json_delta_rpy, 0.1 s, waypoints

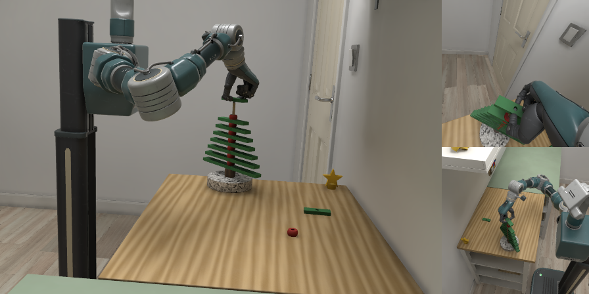R 415 -77 264, -19 18 -97, 71 70 0, 10, tips 18 28 107, 18 63 108, 7 44 67, -10 41 60, -22 40 54. Base. Camera 439 -1417 409, -4 98 -21, 100 5 5

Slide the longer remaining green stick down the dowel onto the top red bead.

{"arm": {"position": {"x": 0.7, "y": -0.5, "z": -10.4}, "grip": 0.08, "thumb": {"thumb_x": -0.3, "thumb_y": 1.2, "thumb_z": -1.0}, "index": {"index_x": 0.7, "index_y": -4.0, "index_z": -2.1}, "middle": {"middle_x": 0.0, "middle_y": 0.0, "middle_z": -0.3}, "ring": {"ring_x": 0.6, "ring_y": -0.6, "ring_z": -0.5}, "little": {"little_x": 1.0, "little_y": -0.4, "little_z": -0.9}}, "base": {"forward": 0.6, "left": -0.6, "turn_left": 0.0}}
